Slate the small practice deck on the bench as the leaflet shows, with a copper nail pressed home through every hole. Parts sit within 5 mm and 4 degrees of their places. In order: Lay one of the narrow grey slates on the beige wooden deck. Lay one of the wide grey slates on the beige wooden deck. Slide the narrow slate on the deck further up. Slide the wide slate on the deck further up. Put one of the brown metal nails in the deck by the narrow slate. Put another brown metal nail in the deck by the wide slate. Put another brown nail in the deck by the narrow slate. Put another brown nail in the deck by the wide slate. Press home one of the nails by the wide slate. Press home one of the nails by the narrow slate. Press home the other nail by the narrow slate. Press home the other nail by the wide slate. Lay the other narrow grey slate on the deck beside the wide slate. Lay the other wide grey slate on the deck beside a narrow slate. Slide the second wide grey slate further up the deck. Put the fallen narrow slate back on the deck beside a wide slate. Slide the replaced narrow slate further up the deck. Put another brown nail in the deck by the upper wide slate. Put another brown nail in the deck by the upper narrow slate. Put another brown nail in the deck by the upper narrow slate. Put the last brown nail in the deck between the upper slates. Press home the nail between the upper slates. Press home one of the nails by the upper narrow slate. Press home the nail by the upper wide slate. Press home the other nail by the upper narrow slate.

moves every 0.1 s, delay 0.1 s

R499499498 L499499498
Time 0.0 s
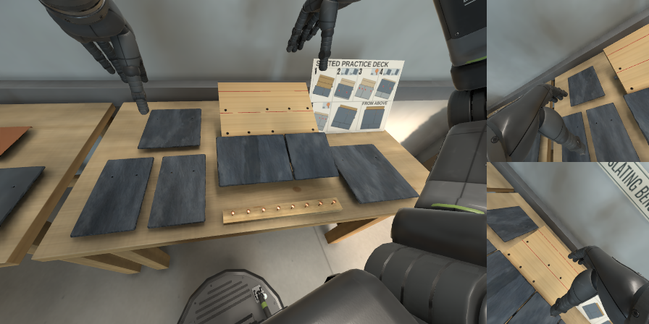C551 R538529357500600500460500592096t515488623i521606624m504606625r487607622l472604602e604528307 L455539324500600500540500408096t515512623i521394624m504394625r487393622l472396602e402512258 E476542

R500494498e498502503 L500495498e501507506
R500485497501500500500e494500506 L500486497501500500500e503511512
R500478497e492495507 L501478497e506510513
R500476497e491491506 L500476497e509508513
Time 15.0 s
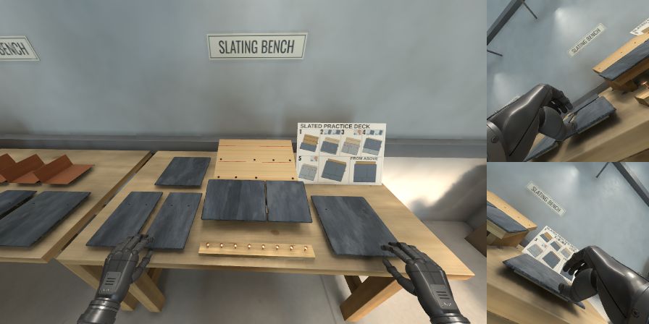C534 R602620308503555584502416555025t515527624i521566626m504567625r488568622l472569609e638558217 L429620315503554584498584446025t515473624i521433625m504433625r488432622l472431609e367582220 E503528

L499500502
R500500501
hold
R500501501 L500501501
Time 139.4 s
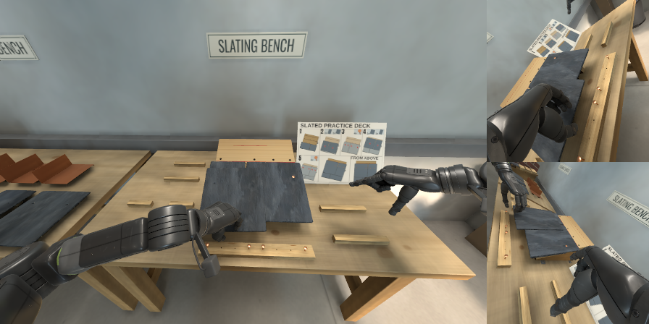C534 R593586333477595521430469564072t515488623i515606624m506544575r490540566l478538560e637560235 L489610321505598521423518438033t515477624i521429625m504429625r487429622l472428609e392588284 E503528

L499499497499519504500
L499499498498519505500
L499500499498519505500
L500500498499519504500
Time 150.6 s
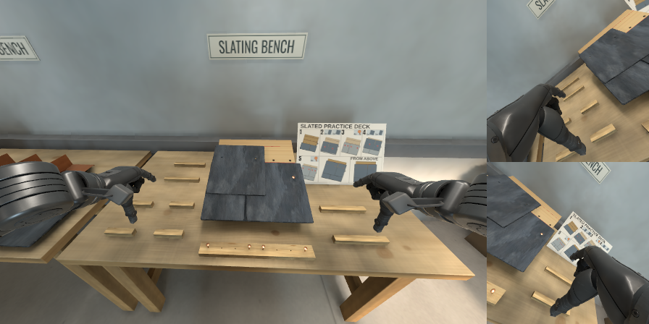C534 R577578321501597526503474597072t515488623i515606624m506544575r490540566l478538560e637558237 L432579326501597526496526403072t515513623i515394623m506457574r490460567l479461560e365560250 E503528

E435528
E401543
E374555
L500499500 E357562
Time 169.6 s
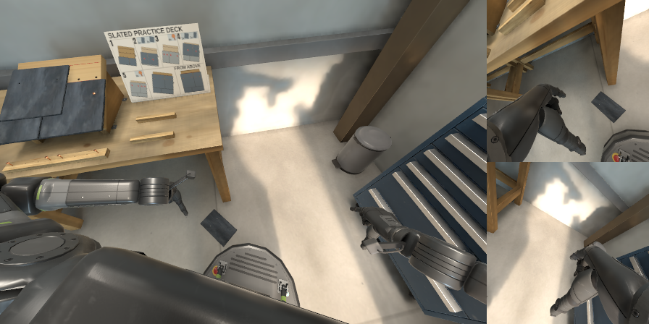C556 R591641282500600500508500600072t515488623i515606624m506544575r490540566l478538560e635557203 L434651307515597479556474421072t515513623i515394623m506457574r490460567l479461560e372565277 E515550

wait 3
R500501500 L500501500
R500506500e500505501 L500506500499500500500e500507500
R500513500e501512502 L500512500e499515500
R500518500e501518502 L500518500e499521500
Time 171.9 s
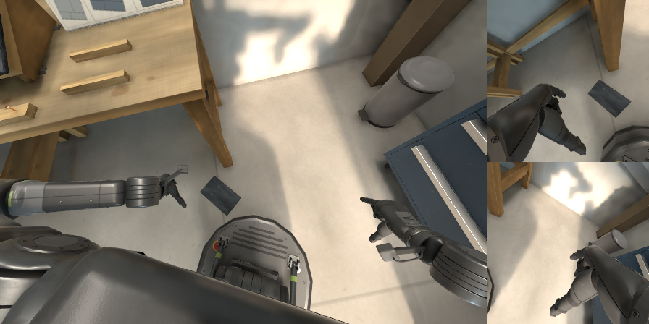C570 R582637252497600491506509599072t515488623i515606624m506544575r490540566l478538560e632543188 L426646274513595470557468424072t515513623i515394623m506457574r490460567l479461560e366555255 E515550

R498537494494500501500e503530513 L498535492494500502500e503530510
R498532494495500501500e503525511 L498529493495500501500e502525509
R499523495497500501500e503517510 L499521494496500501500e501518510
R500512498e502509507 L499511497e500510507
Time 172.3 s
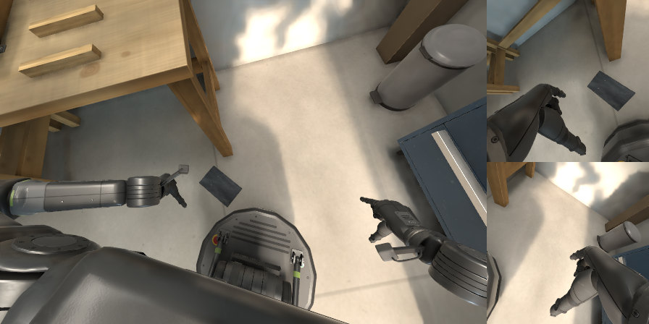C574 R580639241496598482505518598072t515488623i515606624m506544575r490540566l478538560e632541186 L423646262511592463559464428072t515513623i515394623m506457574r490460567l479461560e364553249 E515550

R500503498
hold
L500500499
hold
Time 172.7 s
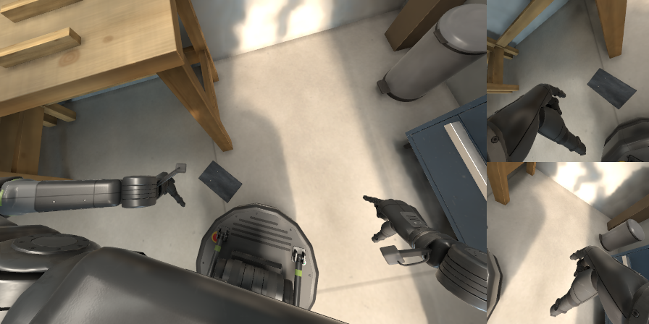C575 R579636238496598482505518598072t515488623i515606624m506544575r490540566l478538560e631537185 L422643258511592462559463428072t515513623i515394623m506457574r490460567l479461560e364549247 E515550

hold
hold
hold
hold
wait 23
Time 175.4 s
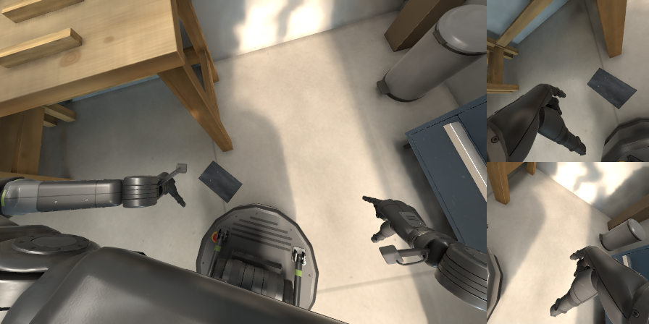C575 R579636238496598482505519598072t515488623i515606624m506544575r490540566l478538560e631537185 L422643258511592461559463429072t515513623i515394623m506457574r490460567l479461560e364550247 E515550

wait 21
Lt500499500
Lt518488503i501493497m500500508r500500501
Lt549459496i504482491m498486534r500500517l500501507
Lt559430478i509470480m497441550r496472548l496490532
Lt535412458i509472478m498398523r493420545l486454543
Lt493420455i507483485m500410496r493401514l479424522
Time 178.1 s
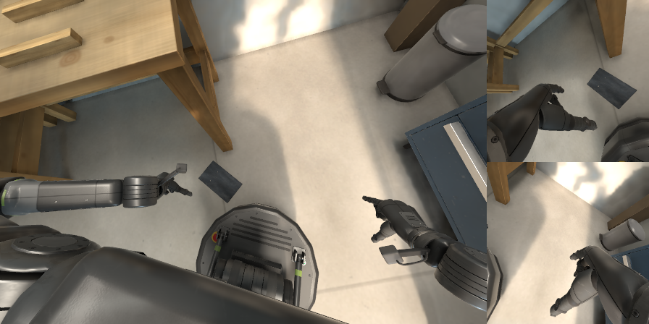C575 R579636238496598482505519598072t515488623i515606624m506544575r490540566l478538560e631537185 L422643258511592461559463429052t563477620i519376614m504442611r490459589l480462571e364550247 E515550

Li503492492l484432498
Lt482479487i502496496l495459482
Lt491494497m500493493r500490491l501489492
L500500500501499499500m500494494r500494494l501493493
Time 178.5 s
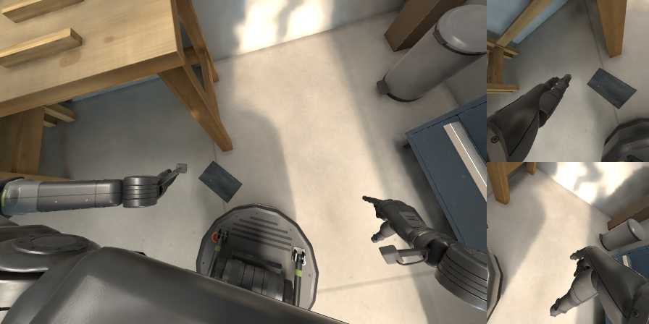C575 R579636238496598482505519598072t515488623i515606624m506544575r490540566l478538560e631537185 L422643258511592461559463429028t559398575i526358598m504353608r483362604l460384592e364550247 E515550

L500505501502495498500r500495495
L499510503503490497500
L499514504504486496500
L499517505506484495500
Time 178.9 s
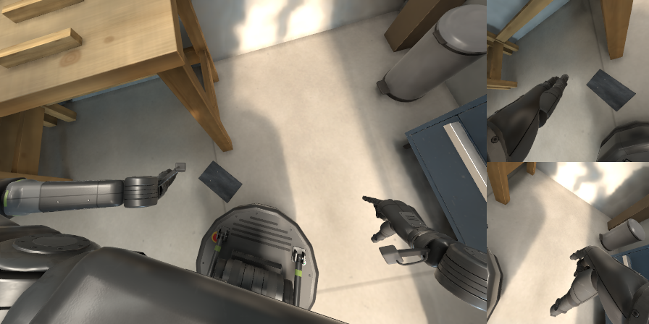C575 R579636238496598482505519598072t515488623i515606624m506544575r490540566l478538560e631537185 L422646259517592466565463433030t556396575i527357597m504347602r483355597l461377585e364551247 E515550

L499519506506483494500
L498519506506483494500
L499519507507483495500
L499519506507483495500
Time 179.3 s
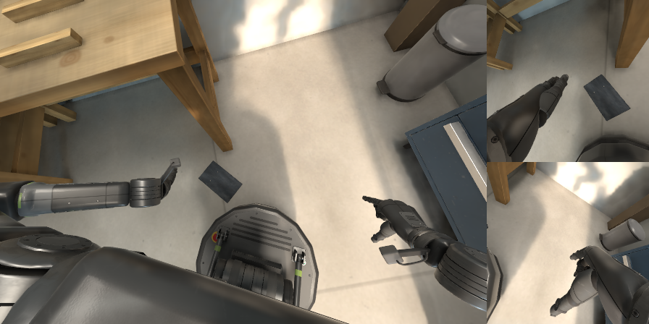C575 R579636238496598482505519598072t515488623i515606624m506544575r490540566l478538560e631537185 L422655262532593480577462448030t556396575i527357597m504347602r483355597l461377585e364555246 E515550

L499518506506483495500
L499518506506483495500
L500519505506482495500
L500519505506482494500
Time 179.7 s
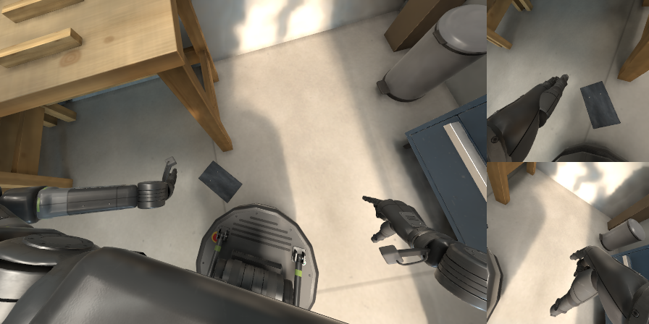C575 R579636238496598482505519598072t515488623i515606624m506544575r490540566l478538560e631537185 L422662265541591495584461463030t556396575i527357597m504347602r483355597l461377585e365559244 E515550

L501519506506483494500
L501519507507483495500e504524476
L501520505506483495500e506530460
L499520504506483495500e510531452
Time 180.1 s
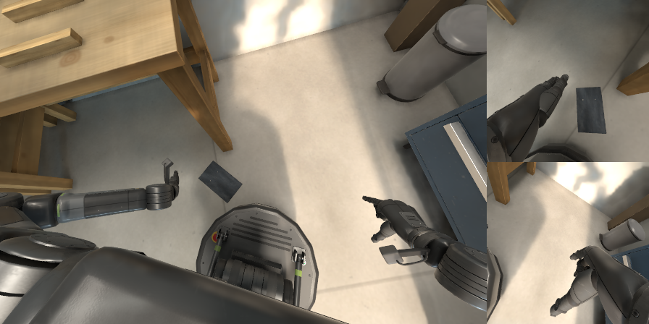C576 R579636238496598481505519598072t515488623i515606624m506544575r490540566l478538560e631537185 L423670269547587515588456481030t556396575i527357597m504347602r483355597l461377585e367567238 E515550

L499519506507483495500e514530454
L500519506507482495500e519530456
L500520505506482495500e524530458
L501519506506483495500e528529460
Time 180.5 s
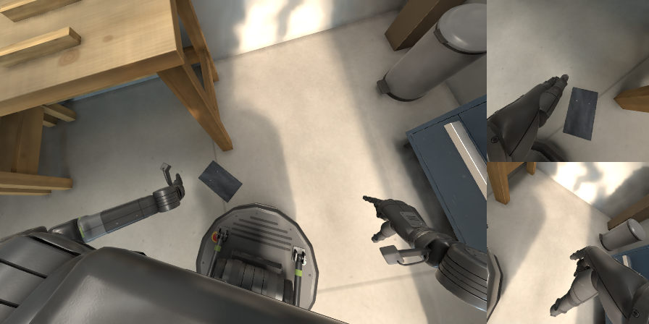C576 R579636238496598482505519598072t515488623i515606624m506544575r490540566l478538560e631537185 L422679272548581534586450499030t556396575i527357597m504347602r483355597l461377585e372580219 E515550

L501523505506483495500e533531462
L501526506506483495500e538532467
L502530507506484495500e542532474
L503534507506485495500e546531481
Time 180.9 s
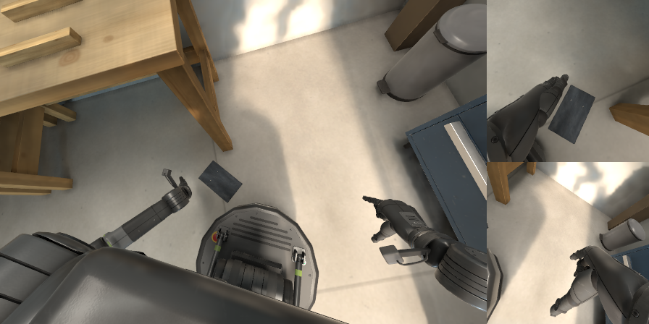C576 R579636238496598481505519598072t515488623i515606624m506544575r490540566l478538560e631537185 L422688275543574552580443516030t556396575i527357597m504347602r483355597l461377585e386593204 E515550

L503537505504489497500e547530488
L502538504502493498500e546527495
L502539503501496499500e544525501
L502539503e542522508
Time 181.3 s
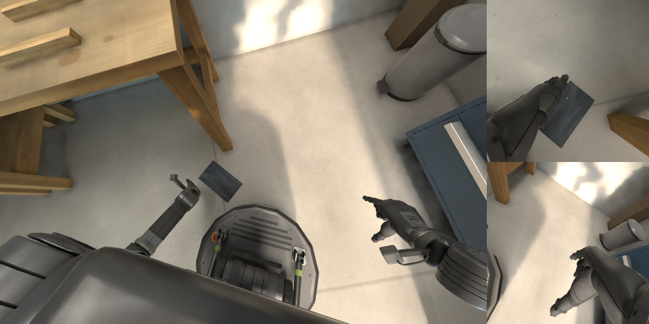C576 R579636238496598482505519598072t515488623i515606624m506544575r490540566l478538560e631537185 L423704278537568563574437525030t556396575i527357597m504347602r483355597l461377585e405605198 E515550

L502539502e539520514
L502536502
L502530501
L500523501e519510518
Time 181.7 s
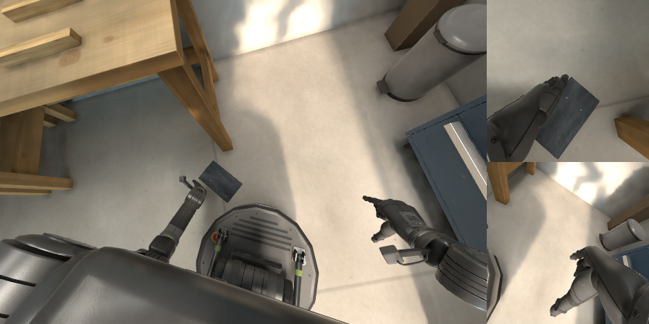C575 R579636238496598482505519598072t515488623i515606624m506544575r490540566l478538560e631537185 L424721279537567564573436525030t556396575i527357597m504347602r483355597l461377585e421614204 E515550

L500518501e519508515
L500516500
L500514501
L501513501e515505516
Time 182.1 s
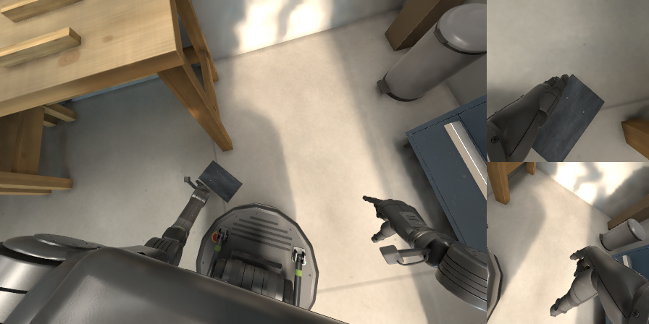C576 R579636238495598482505519598072t515488623i515606624m506544575r490540566l478538560e631537185 L424729280536568564573437525030t556396575i527357597m504347602r483355597l461377585e428618211 E515550

L500507500
L501502499
hold
hold
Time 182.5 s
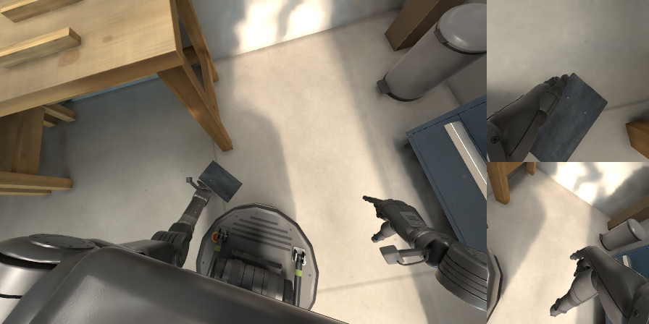C576 R579636238495598482505519598072t515488623i515606624m506544575r490540566l478538560e631537185 L425733280536568564573437525030t556396575i527357597m504347602r483355597l461377585e432619215 E515550

L500501501
L500503501
L501503501
L501503502
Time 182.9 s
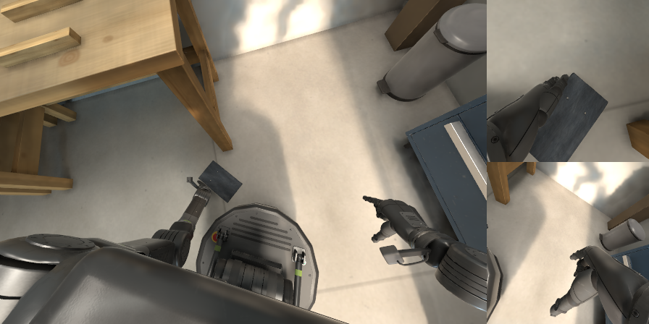C576 R579636238495598482505519598072t515488623i515606624m506544575r490540566l478538560e631537185 L425734280536568564573437525030t556396575i527357597m504347602r483355597l461377585e433619217 E515550

L501503502
L501503502
hold
hold
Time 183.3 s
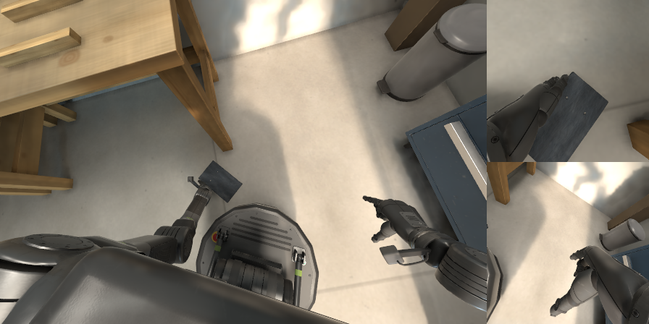C575 R579636238495598482505519598072t515488623i515606624m506544575r490540566l478538560e631537185 L425735281536568564574437526030t556396575i527357597m504346601r483355597l461377585e434620219 E515550

hold
L502500503501499498500
L504499506500498497500
L505499509500497496500m500501502
L505499509m499502503
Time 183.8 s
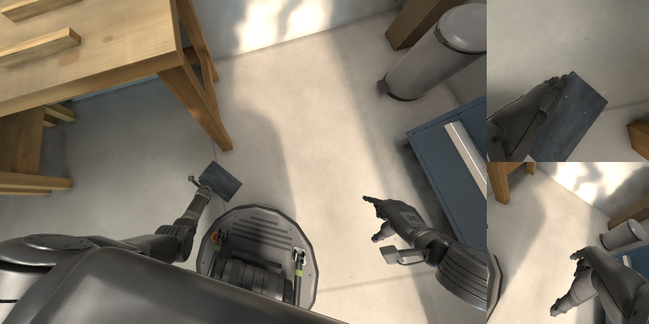C576 R579636238495598482505519598072t515488623i515606624m506544575r490540566l478538560e631537185 L426735282535568564572436528031t556396575i527357597m505345600r483355597l461377585e434620221 E515550

L507499510501501498500
L510499510501504498500m499502503
L511500511501506498500
L513500512501507499500m499503504r500502502
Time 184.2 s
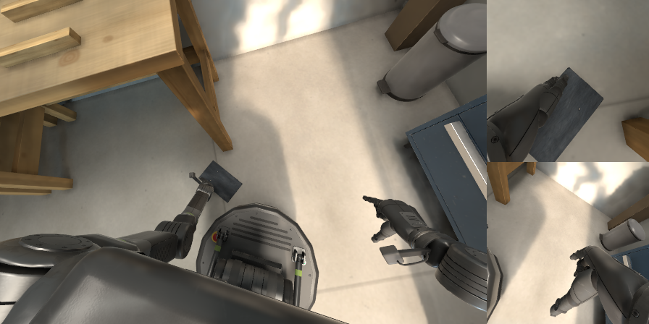C576 R579636238495598482505519598072t515488623i515606624m506544575r490540566l478538560e631537185 L428735285537568563571435528031t556396575i527357597m505343598r482354595l461377585e434620223 E515550

L514499513501508499500m499505506r500503504
L515499513502508498500
L513499510502508498500m500505505r500503504
L515499510502508498500m501506507
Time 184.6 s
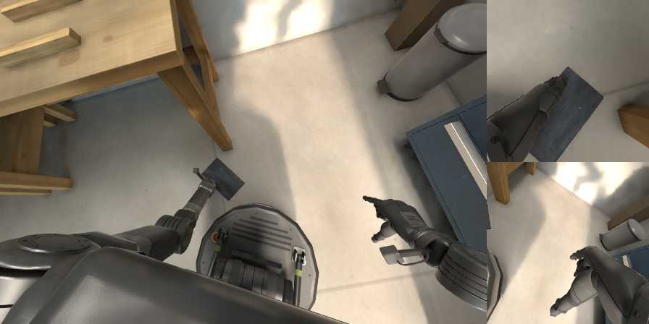C576 R579636238495598482505519598072t515488623i515606624m506544575r490540566l478538560e631537185 L433735289543568559574436521032t556396575i527357597m503343597r482353595l461377585e434620226 E515550

L516499512502508498500m501508509
L516499511501508498500
L516499510501508498500m500508509r500503503
L515500509502508498500m500508508r500503503
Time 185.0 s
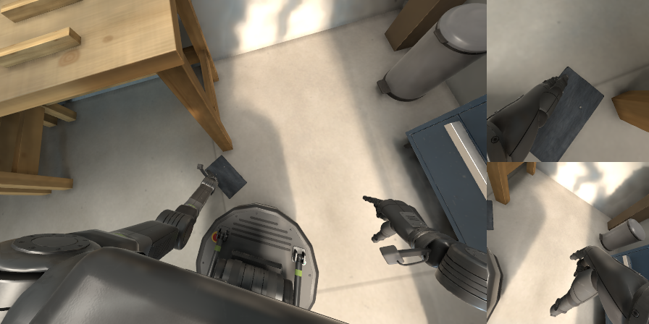C576 R579636238495598482505519598072t515488623i515606624m506544575r490540566l478538560e631537185 L439735293549569554576436513031t556396575i527357597m504344599r482354597l461377585e433620230 E515550

L516499508502508498500m500508509r500503503
L517499509502508497500m501508509
L512499506m500508509
Lm501509510
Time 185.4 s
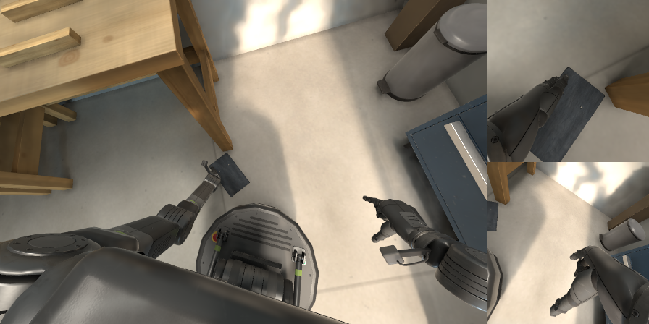C576 R579636238495598482505519598072t515488623i515606624m506544575r490540566l478538560e631537185 L444735295554569548577436505030t556396575i527357597m504345600r482356599l461377585e434620234 E515550

L505500502
Lm501509509r501501501
Lr501500500
hold
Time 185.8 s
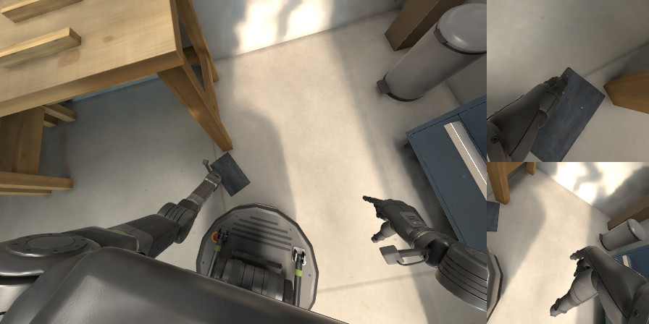C575 R579636238495598482505519598072t515488623i515606624m506544575r490540566l478538560e631537185 L444735296554569548577436504030t556396575i527357597m504346602r483357600l461377585e434620234 E515550

L506499502502502497500r500498498
L511499502502504497500m500508509
L515499503502506497500m500508509
L518499503501507497500m499508509
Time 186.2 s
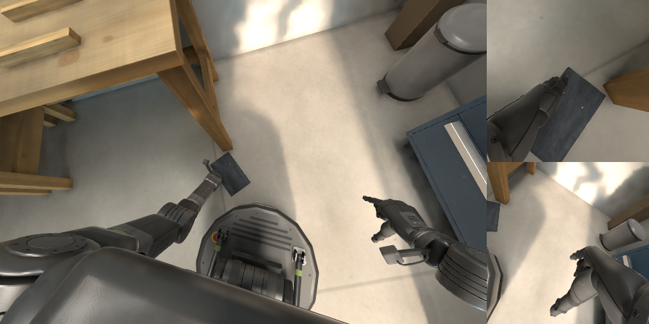C576 R579636238495598482505519598072t515488623i515606624m506544575r490540566l478538560e631537185 L446735296555569547577437502030t556396575i527357597m505347602r483356598l461377585e434620234 E515550

L519499503501507497500
L518500502501506497500
L518500502501506497500m498508508
L519499503501507497500m498509508
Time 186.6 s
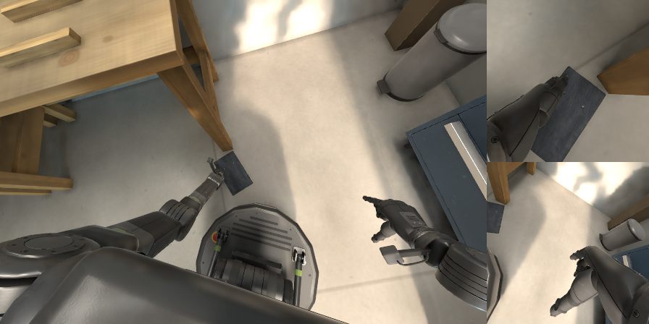C576 R579636238495598482505519598072t515488623i515606624m506544575r490540566l478538560e631537185 L451735296559569542577436496030t556396575i527357597m506346602r483355598l461377585e435620236 E515550

L519499504501507497500
L520500504501506497500m498508508
L520500503501506497500
L521499504501507497500m499509510
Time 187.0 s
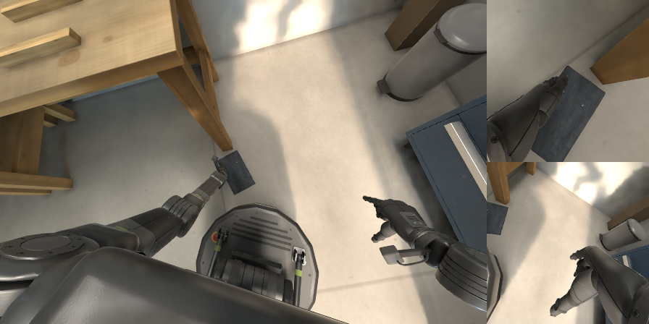C575 R579636238495598482505519598072t515488623i515606624m506544575r490540566l478538560e631537185 L457735298562569537577437489031t556396575i527357597m504345599r483355597l461377585e437619239 E515550

L520499504501507496500m499511511
L520499504501507496500m499511512
L521498504501507496500m500512513r500501501
L524498504501507495500m502512513
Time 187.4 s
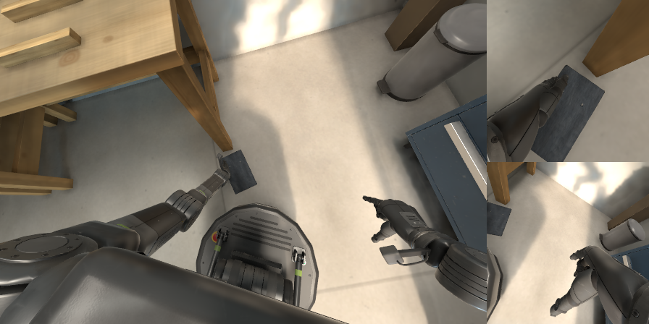C575 R579636238495598482505519598072t515488623i515606624m506544575r490540566l478538560e631537185 L461736299564570531576437484031t556396575i527357597m502343597r482354596l461377585e440619243 E515550

L523498504501507495500m502514514
Lr500502502
Lm503515516
L512496500m503517519
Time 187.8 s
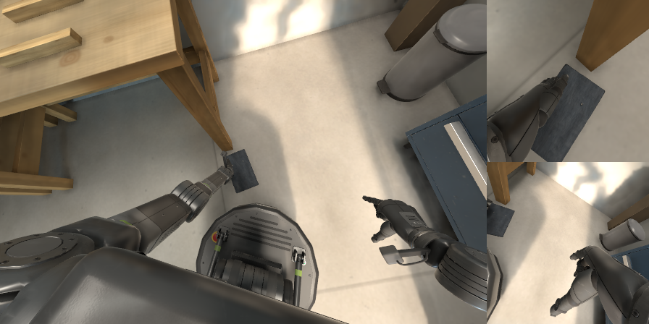C575 R579636238495598482505519598072t515488623i515606624m506544575r490540566l478538560e631537185 L466736301565571527576437482033t556396575i527357597m503340593r483353594l461377585e445617251 E515550

Lm501519520
Lm500520522r497504505
Lm499522523
L508495500m499523524r496505506
